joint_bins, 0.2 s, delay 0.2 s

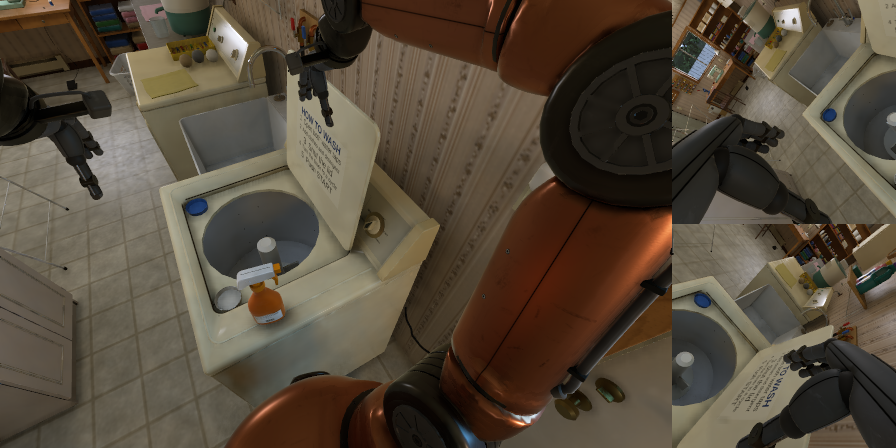R joints -5 5 -2 92 -25 47 8, 500 -246 482, 0 0 -100, 100 0 0, 81, tips 13 -10 103, 18 89 104, 3 90 105, -11 90 102. L joints -22 10 3 94 -39 53 36, 488 104 491, 0 0 -100, -100 0 0, 81, tips 13 10 103, 18 -89 104, 3 -89 105, -11 -90 102. Torso joints 329. Camera 47 -37 763, 55 -30 -78, -48 -88 0

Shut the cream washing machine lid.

132 127 128 129 134 123 109 231 128 135 129 128 121 129 128 120 128 128 120 128 128 128 128 128 128 128 128 255 128 128 128 128 128 128 128 128 128 128 128 128 128
